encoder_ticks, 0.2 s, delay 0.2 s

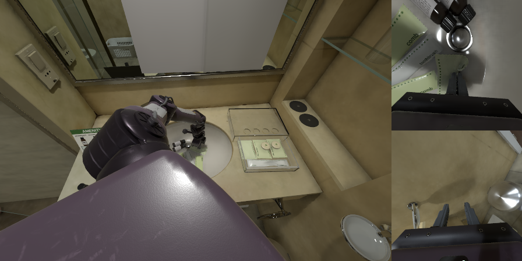R joints -46 37 -38 133 66 -23 -92, 298 -255 887, 77 -28 -58, -61 -4 -79, 36. L joints 35 51 -77 45 -42 2 24, 399 491 639, 5 -4 -100, 83 56 2, 1. Torso joints 790. Base. Head 57 52. Camera 94 64 1494, 33 51 -79, 84 -55 0
1520,2469,1612,3557,2801,1781,996,36,2446,2631,1169,2565,1571,2067,2322,1,790,0,0,2048,2695,2641

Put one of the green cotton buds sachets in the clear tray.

1520,2469,1612,3556,2801,1781,997,36,2516,2714,1142,2737,1461,1940,2419,0,791,0,0,2048,2695,2641
